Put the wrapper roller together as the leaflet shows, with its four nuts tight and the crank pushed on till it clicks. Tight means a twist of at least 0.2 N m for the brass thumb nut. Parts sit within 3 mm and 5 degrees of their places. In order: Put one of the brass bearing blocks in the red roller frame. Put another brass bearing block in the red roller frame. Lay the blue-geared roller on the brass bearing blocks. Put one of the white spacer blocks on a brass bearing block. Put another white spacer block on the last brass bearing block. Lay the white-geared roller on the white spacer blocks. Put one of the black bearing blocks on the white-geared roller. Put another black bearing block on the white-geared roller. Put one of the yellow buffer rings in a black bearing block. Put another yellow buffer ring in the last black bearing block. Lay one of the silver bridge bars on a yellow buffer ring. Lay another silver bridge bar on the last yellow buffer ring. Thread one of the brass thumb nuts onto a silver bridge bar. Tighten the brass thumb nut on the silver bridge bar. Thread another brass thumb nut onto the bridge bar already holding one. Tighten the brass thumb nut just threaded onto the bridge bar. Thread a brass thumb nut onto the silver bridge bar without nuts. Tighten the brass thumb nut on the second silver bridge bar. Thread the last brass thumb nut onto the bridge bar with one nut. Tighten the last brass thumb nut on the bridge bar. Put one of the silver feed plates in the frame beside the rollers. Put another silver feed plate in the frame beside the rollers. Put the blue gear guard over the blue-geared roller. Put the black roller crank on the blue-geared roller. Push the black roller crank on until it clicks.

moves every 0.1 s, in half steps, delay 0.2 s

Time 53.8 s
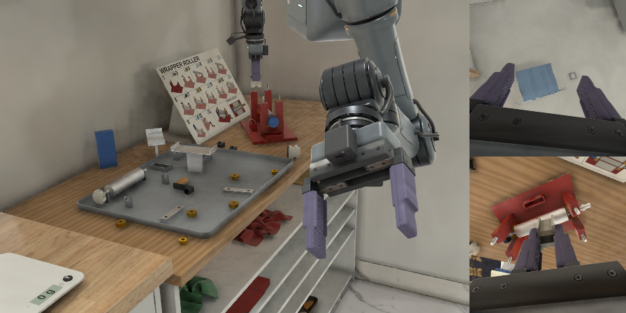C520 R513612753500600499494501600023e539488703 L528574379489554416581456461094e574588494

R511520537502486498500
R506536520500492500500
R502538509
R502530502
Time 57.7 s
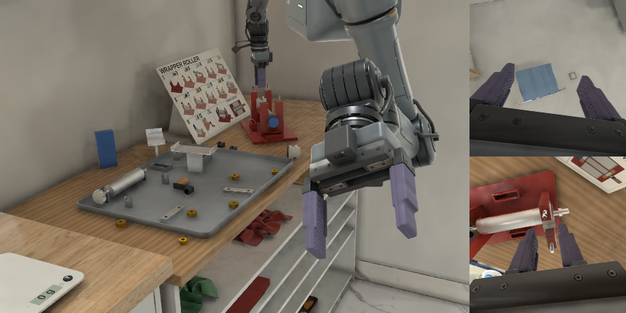C520 R516619760500600500482500598033e535498705 L528574379489554416581456461094e574588494

R520492424
R523498409500500500506
R524502401
R525500399e536462485
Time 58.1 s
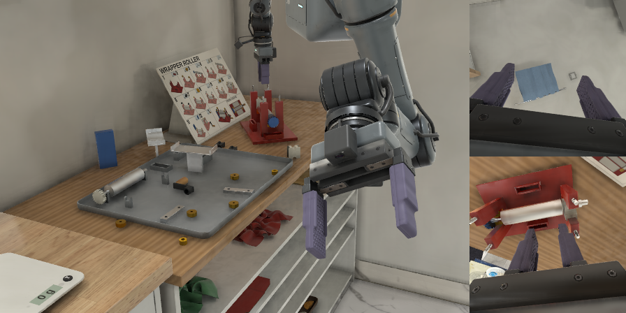C520 R521618742500600501481499598033e542487703 L529574379489554416581456461094e574588494

R527500399498502502500
R527502399
R525504399
R524508401
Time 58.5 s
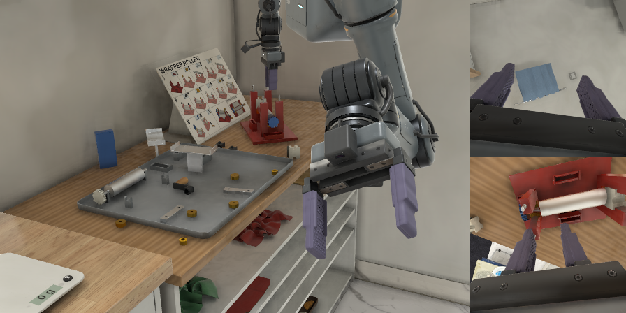C520 R526618723500600500482500598039e548479700 L529574379489554416581456461094e574588494

R524526405e508508502
R524544411
R522556415
R521560419500502500500
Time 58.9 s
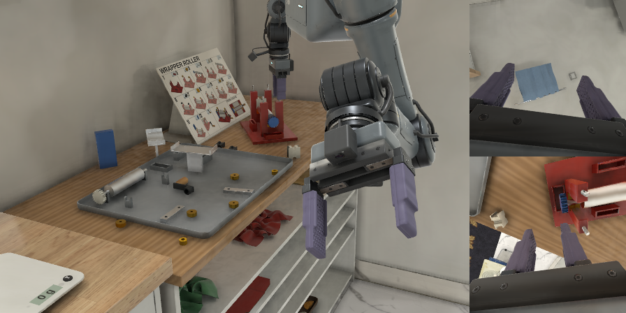C520 R531623701500600500482500598039e549480700 L529574379489554416581456461094e574588494

R521562419
R520562420
R517556426
R515550436
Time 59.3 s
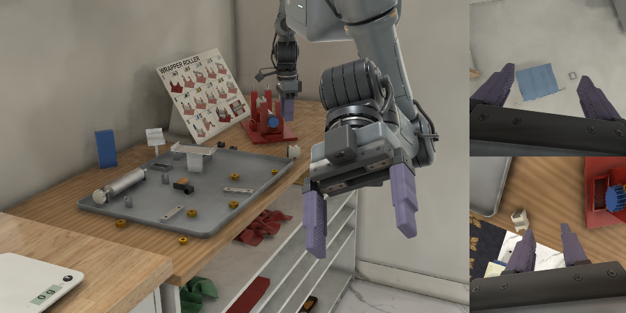C520 R536637683500600500483500599039e541494704 L529574379489554416581456461094e574588494

R514536454
R508522473
R502508488
hold
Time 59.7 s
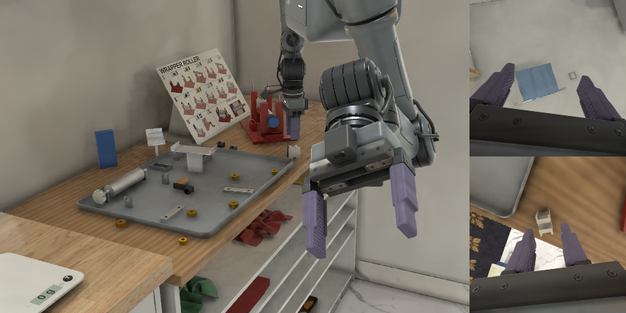C520 R538645673500600500483500599039e533506706 L529574379489554416581456461094e574588494

hold
hold
R500510500
R500522500
R500532500500500498500
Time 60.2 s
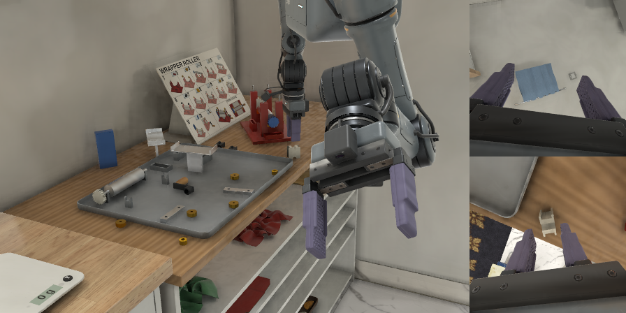C520 R539646672500600500483500599039e532508706 L529574379489554416581456461094e574588494

R502538502
R500534502
R500524500
R500512500
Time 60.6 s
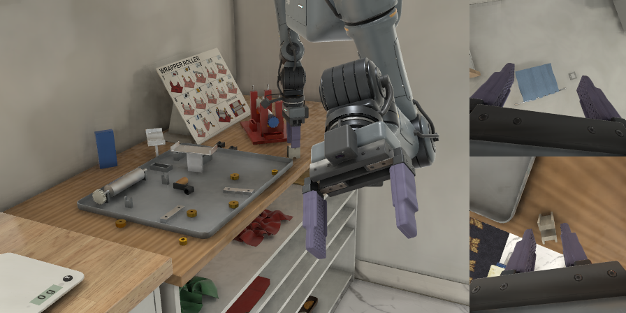C520 R539653672501600500483500599039e527515705 L528574379489554416581456461094e574588494

hold
R500500500
R500500500500500500461
hold
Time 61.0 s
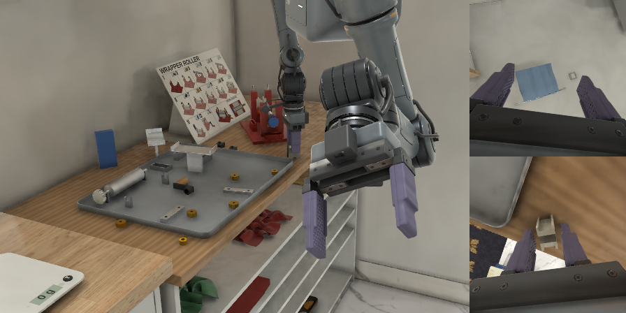C520 R539656672500600500483500599039e526517705 L528574379489554416581456461094e574588494

hold
hold
hold
hold
hold
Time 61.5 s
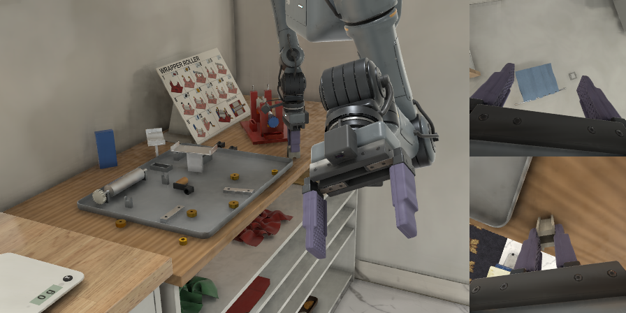C520 R539656672500600500483500599023e526517705 L528574379489554416581456461094e574588494

hold
R498490502
R497476505
R494462521
R490452537e530436504 Le500500502
R485442554
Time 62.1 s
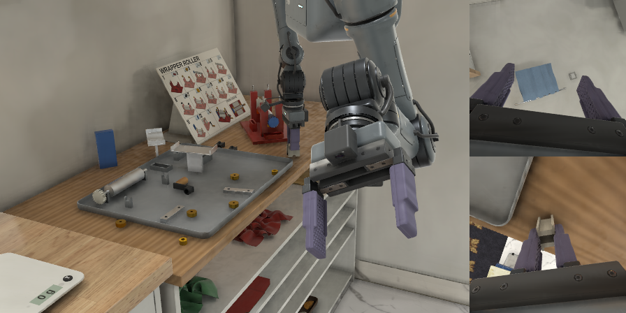C520 R538651674500600500483500599023e530511705 L528574379489554416581456461094e574588494

R481436563
R478434569498498500500
R478432569
R478432569
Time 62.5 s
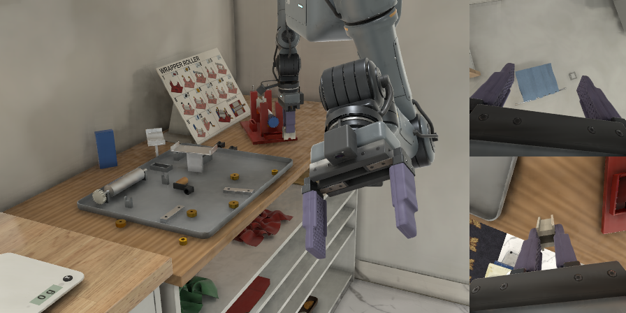C520 R534637688501600500483500598023e538493704 L528574379489554416581456461094e574588494

R480434567
R480434567
R478434569
R481444563
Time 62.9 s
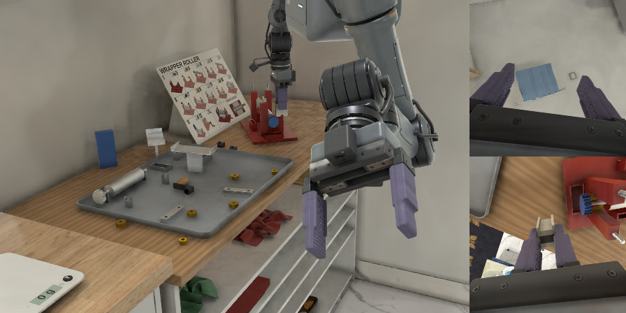C520 R530624701501600499482501598023e545478700 L528574379489554416581456461094e574588494

R482456556500498500500e513476488
R484478550
R486500546
R490522531
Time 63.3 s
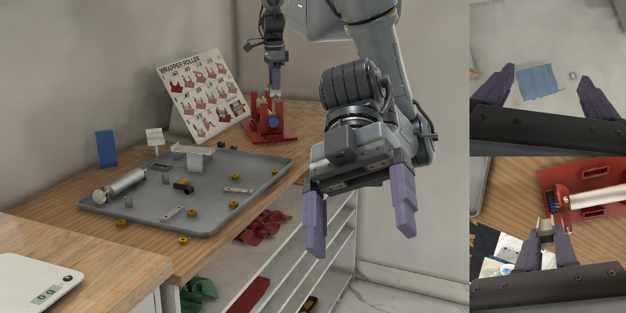C520 R525612715500600499482501598023e547472697 L528574379489554416581456461094e574588494

R495536515502500500500
R499538506
R500528502
R500514500
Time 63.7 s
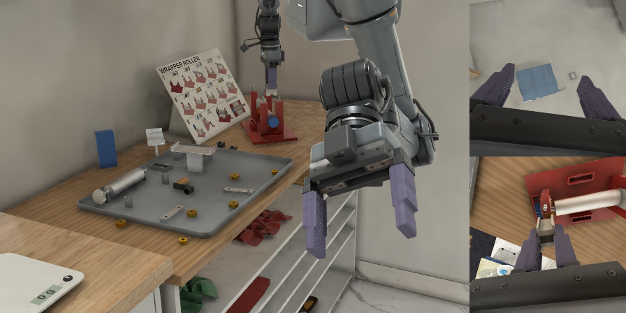C520 R524618720501600500481500598023e544478700 L528574379489554416581456461094e574588494

hold
hold
R500506498
R500512498
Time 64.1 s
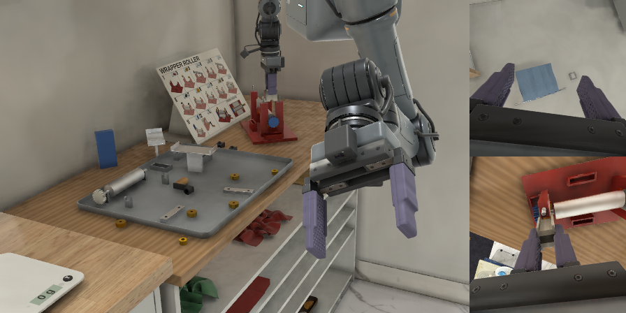C520 R524620720500600500482500598023e543480701 L528574379489554416581456461094e574588494

R500518500
R500524500
R500536500
R500548500
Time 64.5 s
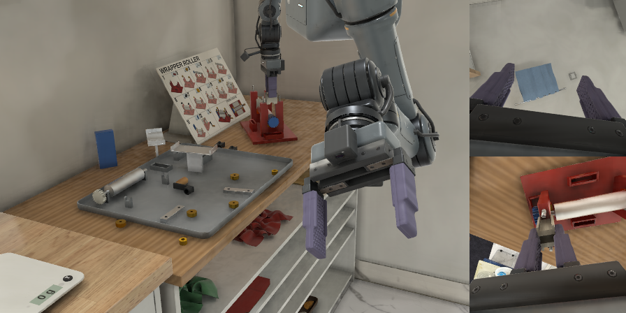C520 R524625720501600500482500598023e542483702 L528574379489554416581456461094e574588494

R500552500
R500548500
R500536500
R500522500
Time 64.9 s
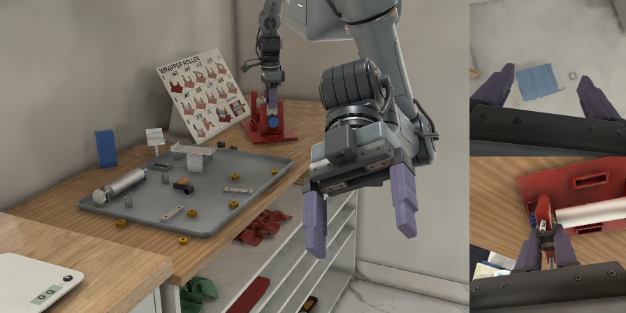C520 R524635720500600500482500598023e537492704 L529574379489554416581456461094e574588494

R500510500
hold
hold
R500500500500500500514
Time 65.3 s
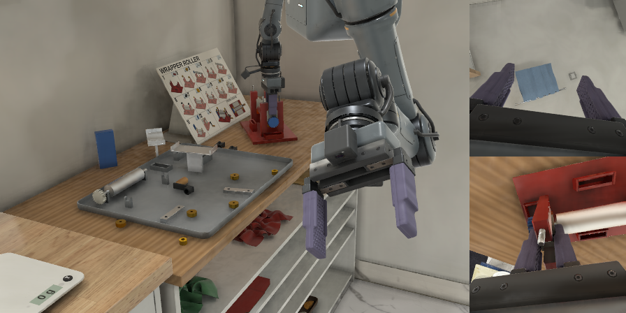C520 R524638720501600500482500598023e536495705 L528574379489554416581456461094e574588494

R500500500500500500510
hold
hold
hold
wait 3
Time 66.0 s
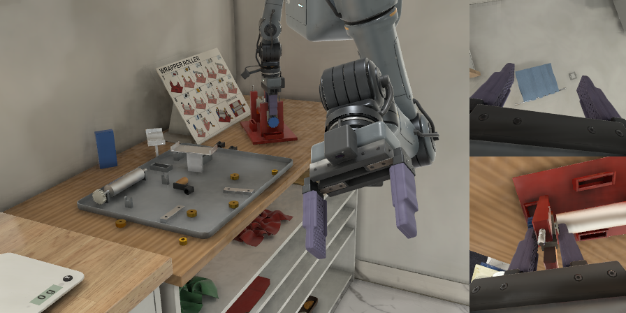C520 R524638720501600500482500598033e536495705 L528574379489554416581456461094e574588494

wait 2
R500488500
R500472500
R500448500e531456490
R496430497500502500500
R486424487498508500500
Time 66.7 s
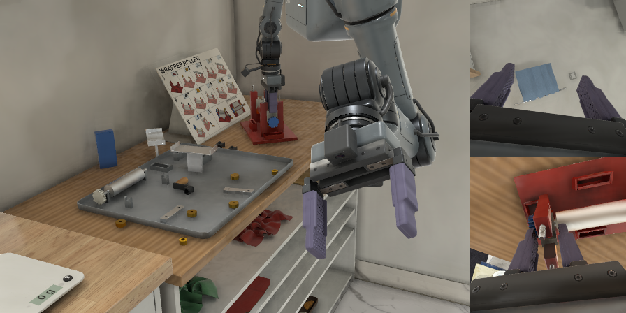C520 R524632720501600500482500598033e539489704 L528574379489554416581456461094e574588494

R474426476498514500500
R461436463500522500500
R452450455500528500519
R445474448500532500500
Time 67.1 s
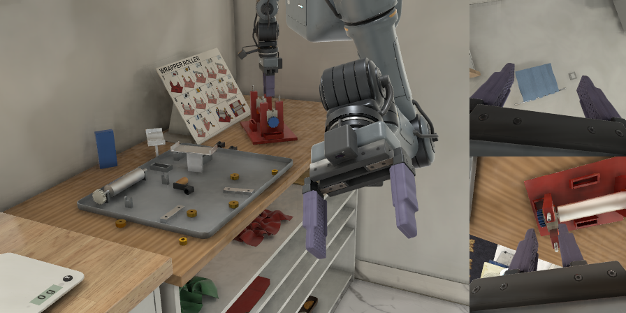C520 R518615715500600500492500600033e545477699 L529574379489554416581456461094e574588494

R440496443500536500500
R437512440498536500500
R438518442498536500500
R438520442500536500500
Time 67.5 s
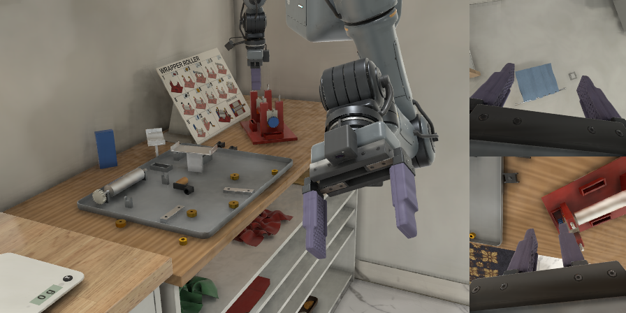C520 R506613703500600500519500598052e544479700 L529574379489554416581456461094e574588494

R436520442500536500500
R437520440500536500500
R439520440500536500500
R439520440500536500500
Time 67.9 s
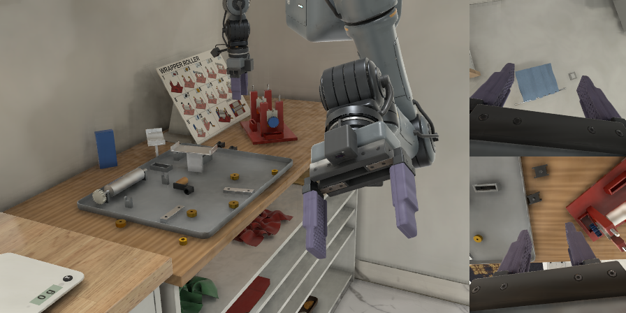C520 R493617692500600499542500591052e537490704 L529574379489554416581456461094e574588494

R438520442500536500500
R436520442500536500500
R436520442500536500500
R438518442500534500500
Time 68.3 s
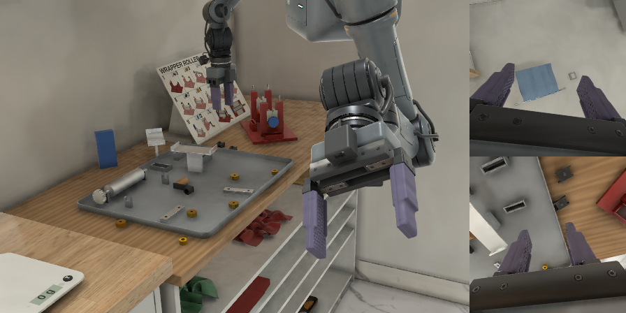C520 R480621679500600499566500576052e526504705 L529574379489554416581456461094e574588494

R438520442500536498500
R439520440502536498500
R437518440502536500500
R438520442500536500500e439552471
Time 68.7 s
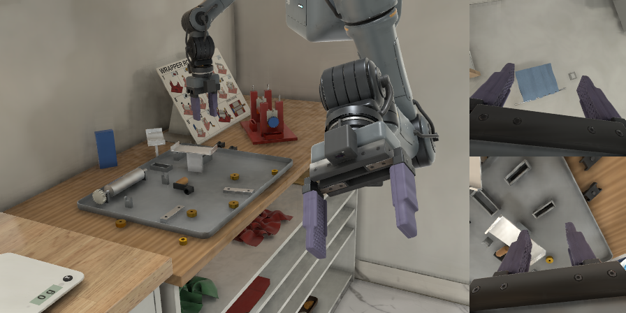C520 R464626664501600499586500552052e514519702 L529574379489554416581456461094e574588494

R438520442500536500500
R438518442502536500500
R439520440500536500500
R439520440500534500500
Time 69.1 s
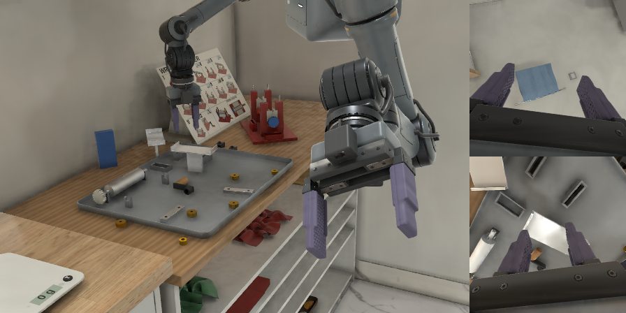C520 R450631651501600500597500526052e500531695 L528574379489554416581456461094e574588494

R439520440500536500500
R438520442500536502500
R438524442502536500500
R438524442502536500500
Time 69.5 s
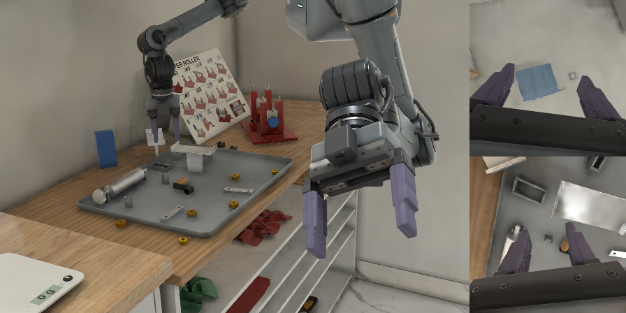C520 R436635638500600499600500498052e488541683 L529574379489554416581456461094e574588494

R437522440500534502500
R438524442500534500500
R440524443500534500500
R447520448500530502500
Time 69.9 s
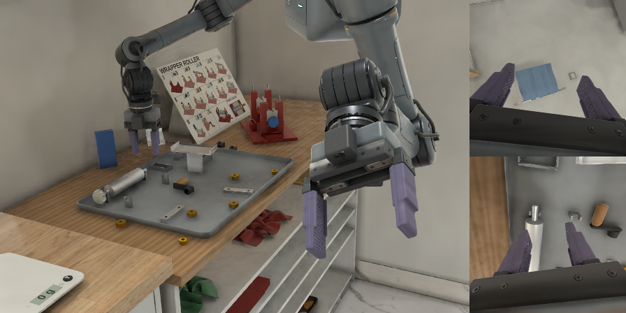C520 R424640626500600499597500474052e476548667 L529574379489554416581456461094e574588494

R459518461502524502500
R474520478502516500500
R488520489500508500500
R496512497
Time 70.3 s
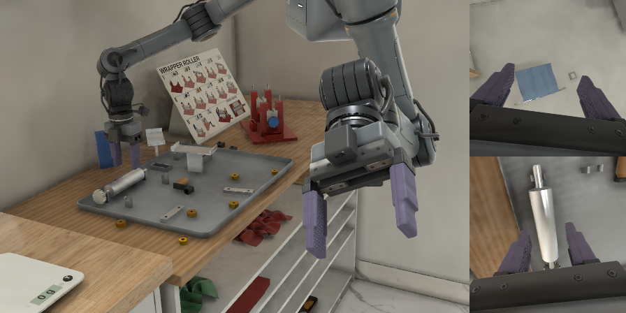C520 R413645616500600500589500454052e470551654 L528574379489554416581456461094e574588494

hold
hold
R500510500
R500522500
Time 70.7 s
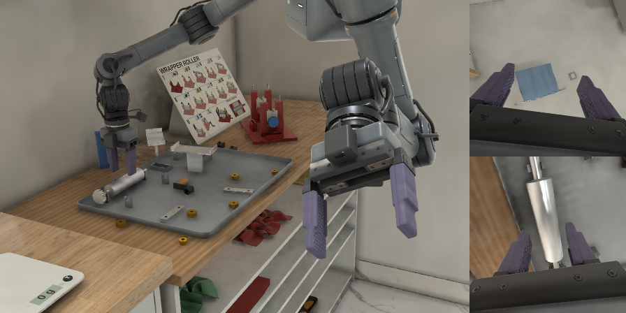C520 R413647616500600500588500453052e470551653 L528574379489554416581456461094e574588494

R502532498
R502538500
R500534500
R498524500
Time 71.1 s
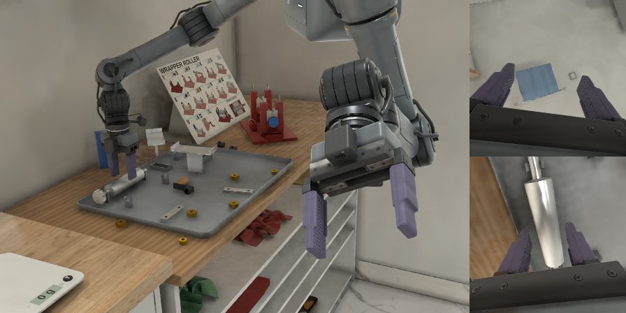C520 R413652615500600500588500453052e470553650 L528574379489554416581456461094e574588494

R500512500
R500504500
hold
R500500500500500500460
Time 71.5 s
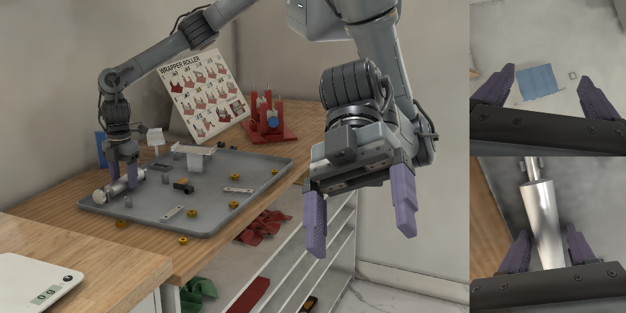C520 R413657616500600500588500453052e470555648 L529574379489554416581456461094e574588494

R500500500500500500460
R500500500500500500460
hold
R500500500500500500460
R500500500500500500465
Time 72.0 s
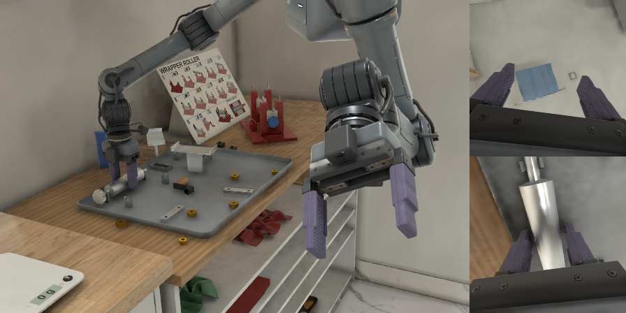C520 R413657615500600500588500453035e470555648 L528574379489554416581456461094e574588494

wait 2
R500486500
R502470500
R503450505
R511442517500498500500
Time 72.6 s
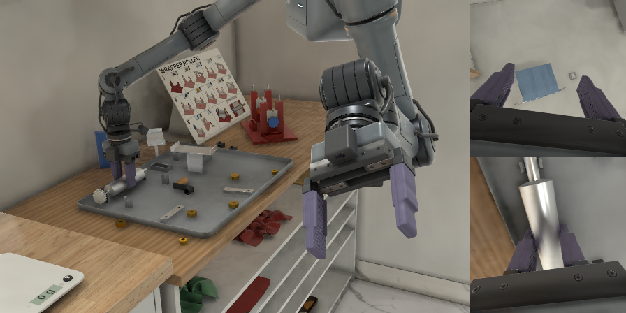C520 R413654615500600500588500453035e470554650 L529574379489554416581456461094e574588494

R525440536500494500500
R542448554500492500500e531472580
R555454569500490500500
R562454574500488500500e549458592
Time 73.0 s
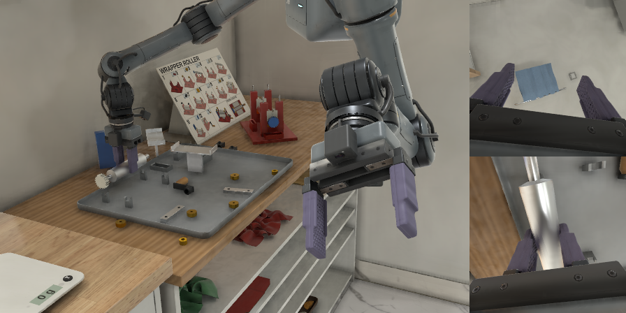C520 R417643621500600500590500456035e474549664 L528574379489554416581456461094e574588494

R566456577500488500500e551450588
R565462579498488498500e555450579
R569470582498488498500
R569476582500488500500
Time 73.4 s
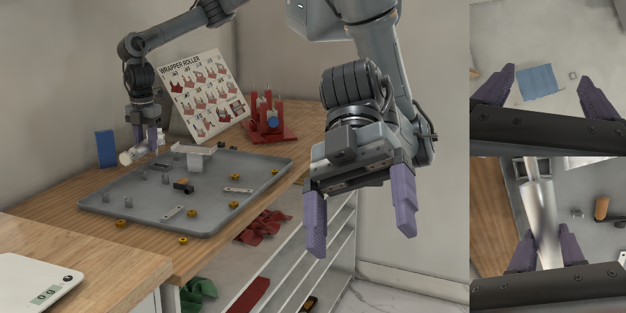C520 R431634637499600500593501464035e486539683 L528574379489554416581456461094e573588494

R569480582500488500500
R567482581500488500500
R569482584500488500500
R571482584500488500500
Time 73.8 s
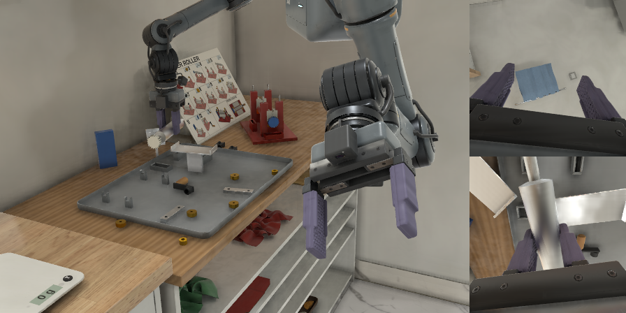C520 R447629655500600500596500473035e502528696 L529574379489554416581456461094e574588494

R569482584498486500500
R567482583498486500500
R569480582500488500500
R571480582502488498500
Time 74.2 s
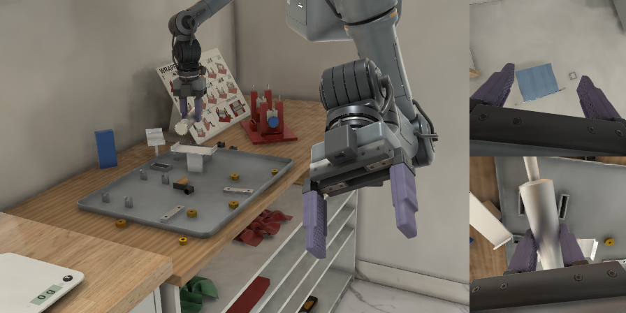C520 R462626674500600499598500483035e518514704 L529574379489554416581456461094e574588494

R569482584500488500500
R567482583500488500500
R569480584500488500500
R569480582500488500500
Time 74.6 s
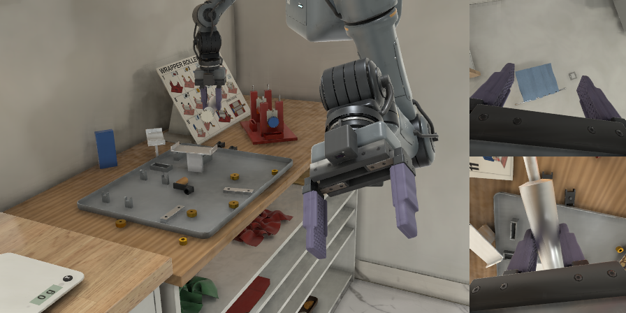C520 R478622692500600500600500492035e530499705 L528574379489554416581456461094e574588494

R571480584500488500500
R571482584500488500500
R569482584500488500500
R569482584502488500500
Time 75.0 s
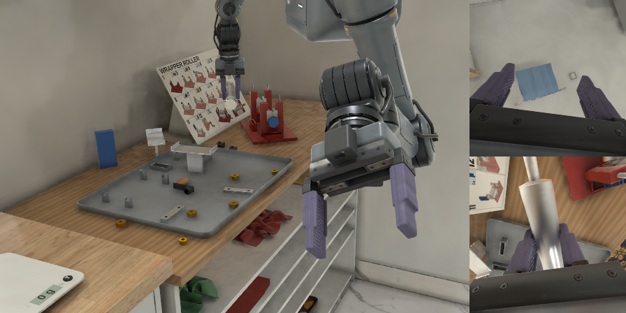C520 R493619710500600499600500502035e538487703 L528574379489554416581456461094e574588494

R571484584502488500500
R571488582500488498500
R562494574500490498500
R553502562500492500500
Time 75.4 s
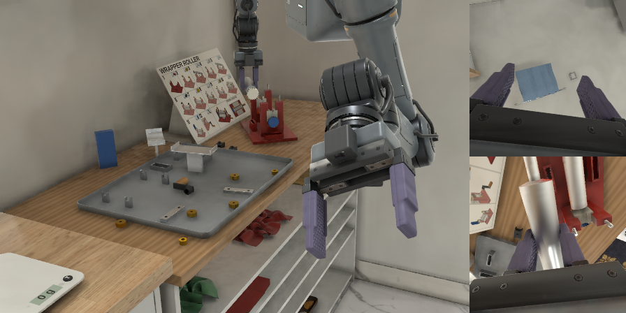C520 R509616728500600500599500512035e540482702 L528574379489554416581456461094e574588494

R536518542500494500500
R521532527502496500500
R508534512
R504528503
